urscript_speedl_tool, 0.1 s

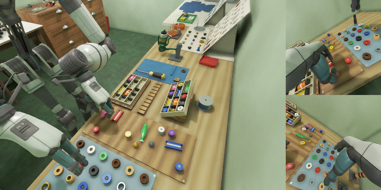R -246 411 162, 0 100 0, 89 0 -45, 119, tips 21 -14 152, 30 130 154, 6 130 155. L -201 530 387, -2 99 -12, -86 4 50, 22, tips 24 -28 133, 26 -87 135, 9 -54 93. Base. Camera 582, -2 73 69, 100 3 0

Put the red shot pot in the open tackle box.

speedl(in_tool([0.000, 0.000, 0.000, 0.00, 0.00, 0.00]), a=5) # right
rq_move(0) # right
set_thumb([0.000, 0.000, 0.000]) # right
set_index([0.000, 0.000, 0.000]) # right
set_middle([0.000, 0.000, 0.000]) # right
speedl(in_tool([0.106, -0.017, 0.059, -0.01, -0.16, 0.10]), a=5) # left
rq_move(208) # left
set_thumb([0.000, 0.000, 0.000]) # left
set_index([0.000, 0.000, 0.000]) # left
set_middle([0.000, 0.000, 0.000]) # left
set_base([0.000, 0.000, 0.00])
